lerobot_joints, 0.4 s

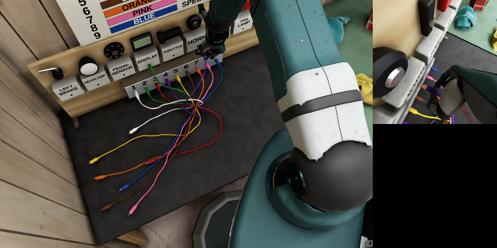R joints 54 65 88 14 93, 430 -449 179, 60 20 -77, -59 -54 -60, 0, tips 19 35 106, 19 55 108, 7 45 62. Torso joints 935. Base. Camera 188 181 990, 21 -39 -90, -92 -39 -4
{"j1.pos": 53.8, "j2.pos": 65.4, "j3.pos": 88.2, "j4.pos": 14.4, "j5.pos": 92.9, "grip.pos": 0, "thumb_x.pos": 18.7, "thumb_y.pos": 35.3, "thumb_z.pos": 105.6, "index_x.pos": 18.8, "index_y.pos": 55.4, "index_z.pos": 107.6, "middle_x.pos": 6.7, "middle_y.pos": 44.7, "middle_z.pos": 62.1, "t1.pos": 935.0, "forward.pos": 0.0, "left.pos": 0.0, "turn_left.pos": 0.0}

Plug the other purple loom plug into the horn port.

{"j1.pos": 53.8, "j2.pos": 65.5, "j3.pos": 88.0, "j4.pos": 14.3, "j5.pos": 92.9, "grip.pos": 0, "thumb_x.pos": 18.7, "thumb_y.pos": 42.7, "thumb_z.pos": 101.7, "index_x.pos": 20.9, "index_y.pos": 47.4, "index_z.pos": 102.6, "middle_x.pos": 6.7, "middle_y.pos": 45.7, "middle_z.pos": 61.6, "t1.pos": 935.1, "forward.pos": 0.2, "left.pos": 0.0, "turn_left.pos": 0.0}
